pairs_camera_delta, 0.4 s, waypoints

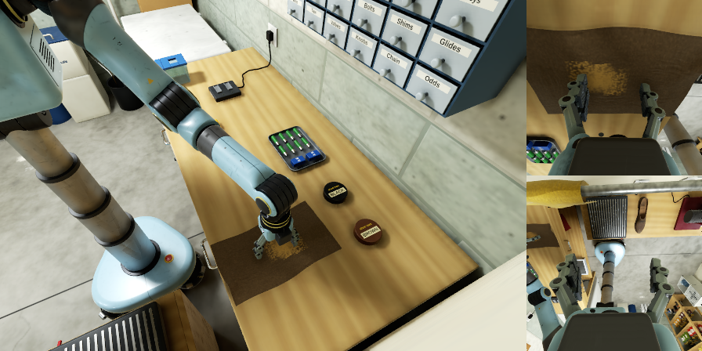R -484 127 109, 3 64 76, -90 35 -26, 104. L 31 187 709, 3 64 76, -89 37 -28, 81. Camera 1568, -3 -64 -76

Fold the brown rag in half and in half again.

R: position x=+0 y=-1 z=+0 | L: position x=+0 y=+15 z=+16 rotation rx=+0.0 ry=+0.4 rz=-0.4 grip=-13
